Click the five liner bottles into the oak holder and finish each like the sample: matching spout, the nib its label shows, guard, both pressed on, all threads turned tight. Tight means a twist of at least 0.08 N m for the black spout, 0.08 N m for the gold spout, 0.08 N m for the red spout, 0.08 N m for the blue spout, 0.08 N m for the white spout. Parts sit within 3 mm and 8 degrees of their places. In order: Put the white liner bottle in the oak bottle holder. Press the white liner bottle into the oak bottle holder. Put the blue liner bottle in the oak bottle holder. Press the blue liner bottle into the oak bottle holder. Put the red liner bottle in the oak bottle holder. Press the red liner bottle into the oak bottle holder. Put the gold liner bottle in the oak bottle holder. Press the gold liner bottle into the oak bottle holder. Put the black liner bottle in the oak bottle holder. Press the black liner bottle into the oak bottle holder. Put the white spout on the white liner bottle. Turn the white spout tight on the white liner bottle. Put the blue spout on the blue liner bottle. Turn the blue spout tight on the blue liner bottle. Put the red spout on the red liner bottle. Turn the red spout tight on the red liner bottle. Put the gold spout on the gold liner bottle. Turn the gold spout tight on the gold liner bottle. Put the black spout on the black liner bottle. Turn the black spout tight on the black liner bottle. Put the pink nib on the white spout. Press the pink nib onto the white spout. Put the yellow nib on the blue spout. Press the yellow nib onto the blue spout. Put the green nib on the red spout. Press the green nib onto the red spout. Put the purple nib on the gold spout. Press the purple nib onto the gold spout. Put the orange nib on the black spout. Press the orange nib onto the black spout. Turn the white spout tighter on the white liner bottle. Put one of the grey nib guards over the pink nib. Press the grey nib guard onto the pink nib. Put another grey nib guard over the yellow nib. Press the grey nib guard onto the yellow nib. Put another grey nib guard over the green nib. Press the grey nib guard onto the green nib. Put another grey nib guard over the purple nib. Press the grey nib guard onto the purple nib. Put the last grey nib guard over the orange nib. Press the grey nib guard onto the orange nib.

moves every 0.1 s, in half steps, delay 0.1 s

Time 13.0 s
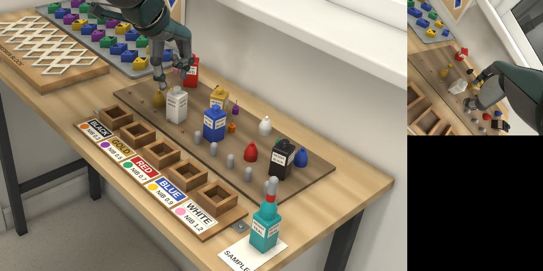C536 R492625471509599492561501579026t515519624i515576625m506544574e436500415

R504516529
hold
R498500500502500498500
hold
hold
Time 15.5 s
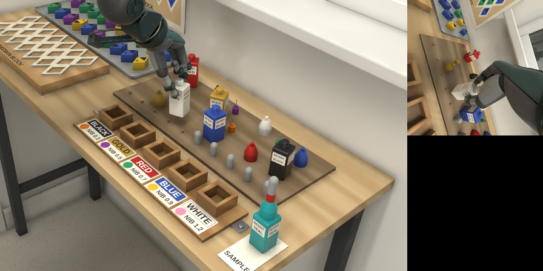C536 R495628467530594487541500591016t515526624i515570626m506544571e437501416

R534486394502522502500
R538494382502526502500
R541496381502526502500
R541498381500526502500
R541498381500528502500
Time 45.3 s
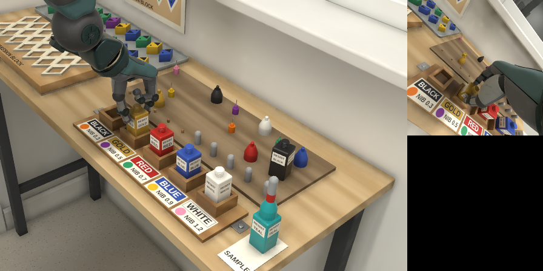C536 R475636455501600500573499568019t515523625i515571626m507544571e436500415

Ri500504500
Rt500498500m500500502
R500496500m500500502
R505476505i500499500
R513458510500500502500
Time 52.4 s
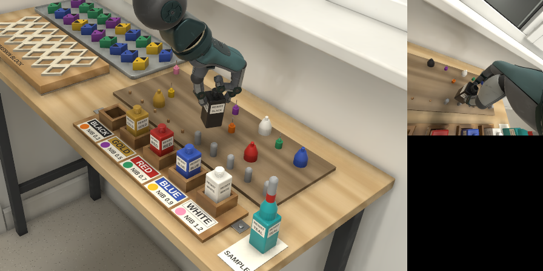C536 R505620449495599516594499534016t516524624i515568626m507543570e440493403

R393482554498476500500
R391482554498474500500
R393484554496474499500
R401494550498474500500
R412508545498478500500
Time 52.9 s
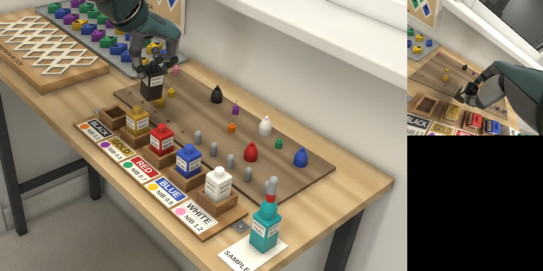C536 R477615462493599511584500555016t516524624i515568626m507543570e427486409

R432528536498482500500
R450544525498488500500
R469552516500492500500
R484550510
R493530505
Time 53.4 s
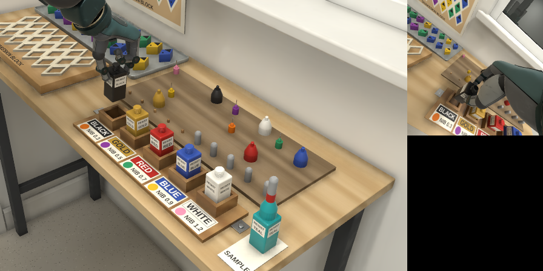C536 R464625469492599509576500565016t516524624i515568626m507543570e427493418

hold
R498500500
hold
R500502498
R500508498
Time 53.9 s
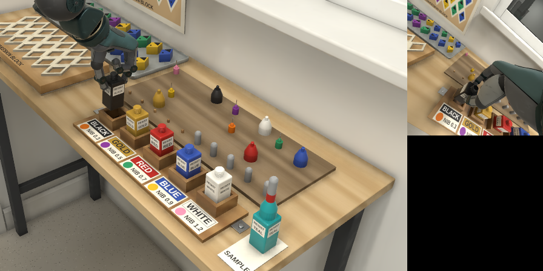C536 R463628469492599509576500565016t516524624i515568626m507543570e427494418

R500514498
R500516498
R500516498
R500518500
R500520500
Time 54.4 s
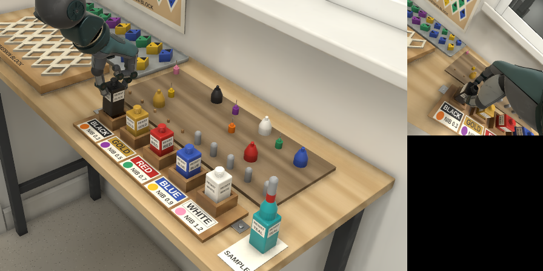C536 R463632469492599509576500565016t516524624i515568626m507543570e429497420

R498520502
R498520502t500502500
R498514500t500501500i500499500
R498514500t500499500i500502500
Rt500497500i500504500
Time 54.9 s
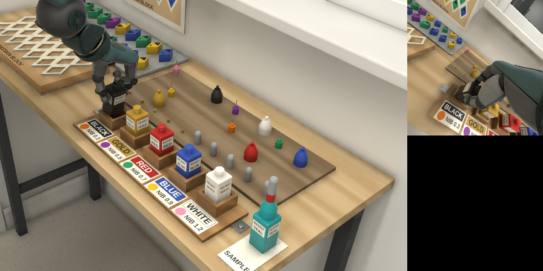C536 R463634469493599510576499565018t515523624i515568626m507544568e430499421

Rt500496500i500506500m500500502
Rt500494500i500507500m500499505
Rt500496500m499500507
Rt500499500i500502500m499500508
Rt500506500i500494500m499500508
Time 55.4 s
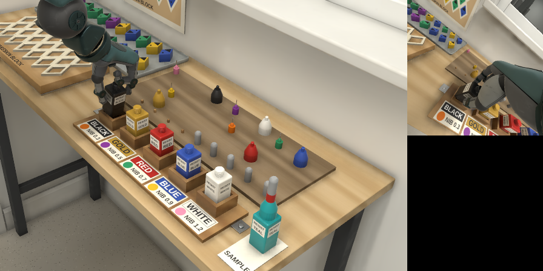C536 R464634469493599510576499565027t515517624i515576626m506543568e430500421

Rm500500506
Rt500505500i500494499
Rt500504500i500493499m500501505
Rt500499500i500494500
Ri500496500
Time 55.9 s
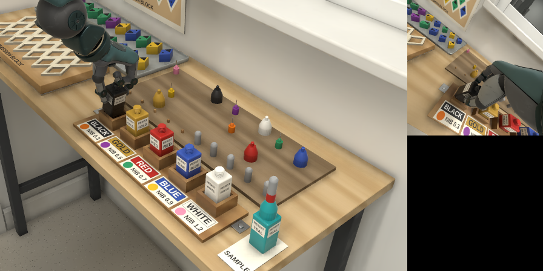C536 R464634469493599510576499565017t515523624i515568625m506543569e430499421

Rt500503499i500499499
Rt500505499i500498499m500501502
Rt500506499i500497499m500501501
Rm500501500
R496510499t500504500m500500501
R496504499
R496500499m500499501
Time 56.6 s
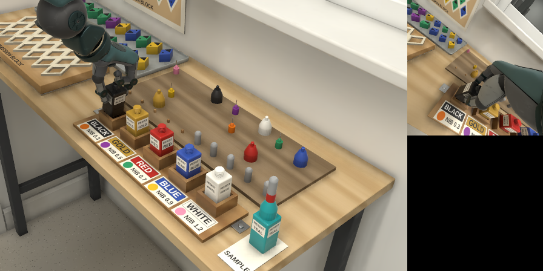C536 R463634469493599510576499565018t515523624i515567625m506545567e430499421

R498492500
R498486498
R500488498
hold
hold
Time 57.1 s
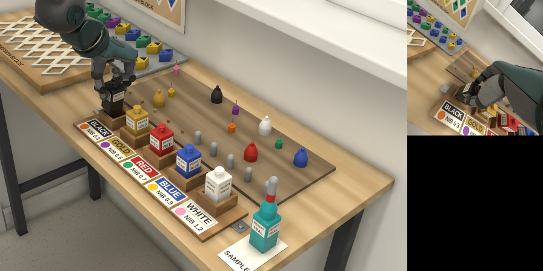C536 R463632469492599509576500565017t515523625i515567625m506544568e429497420

hold
R507498497500502502500
R513498492497504504500
R513502492
R507506495500502502500
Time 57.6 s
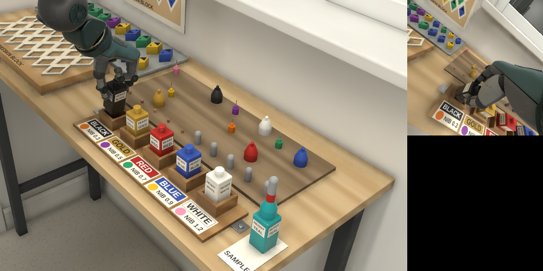C536 R465632468491599508577502564017t515523625i515567625m506544568e430497419

R502510498
R500510498500500500500
R500510498
R500510500
R500508502
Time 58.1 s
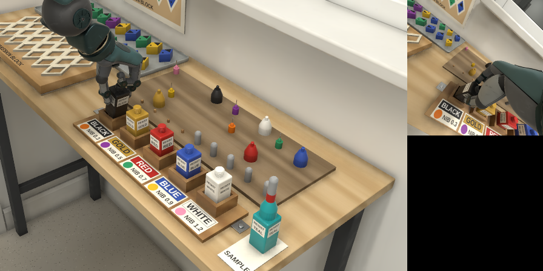C536 R465635467491599508577502563017t515523625i515567625m506544568e431500420

R500506502
hold
R498502502
hold
R500502500
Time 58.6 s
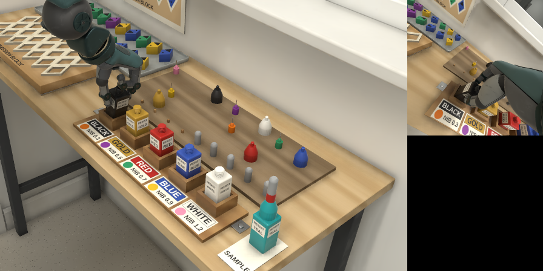C536 R465636468491599508577502563017t515523625i515567625m506544568e431500421

hold
R498504502
hold
R495508503500498500500
R493510507
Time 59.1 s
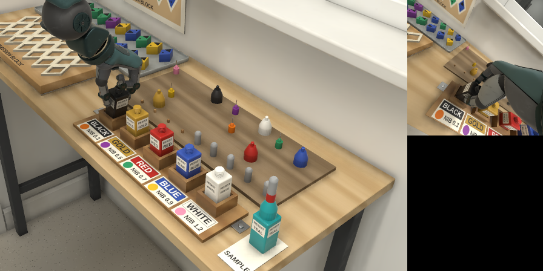C536 R465636468491599508577502564017t515523625i515567625m506544567e431501421

R493512507500498500500
R493514505
R495508503
R498506502
Rt500501500i500499500
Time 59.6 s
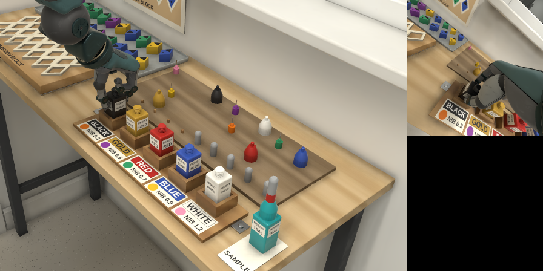C536 R463639469491599508576502565017t515523625i515567625m506544568e431503423

R500502502t500499500i500501500
Rt500496500i500503500
Rt500495500i500505500
Rt500495500i500507500m500500502
Rt500498500i500505500m500499503
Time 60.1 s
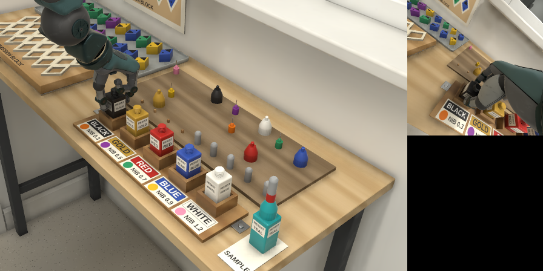C536 R463639470491599508576502565024t515519625i515572625m506544569e431503423

Rm500500505
hold
hold
R502472500498498500500m500500501
R503446505498494498500m500500501
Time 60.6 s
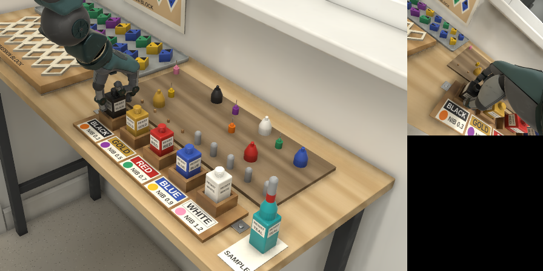C536 R464637470491599508576502565026t515518625i515575625m506543573e430501422

R508442513495488493500
R513458522491480491500
R516480527489478490500
R514500524489480490500
R508514513495488495500
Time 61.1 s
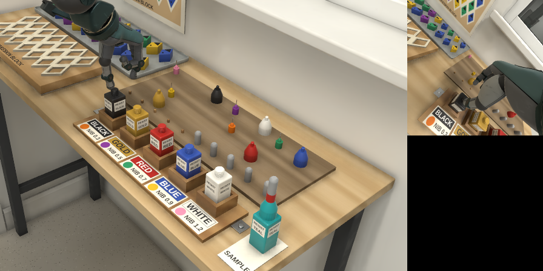C536 R467628474498600499565502576026t515518625i515575625m506543574e427496420

R502524502498496498500
R498532498
R499542496t500502500
R497542495t501502500
R497542493
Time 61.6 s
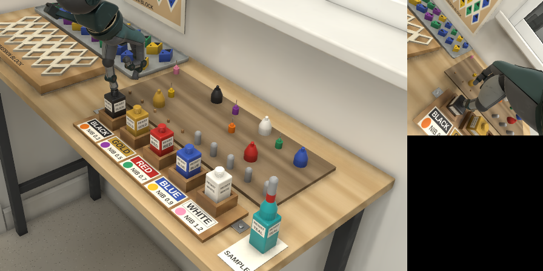C536 R467630475498600498563503577027t514517623i515575625m506543574e428498422

Rt502502501
hold
R499536496t503502502
R499516496t503503502
R501494494
R513484496t504501501
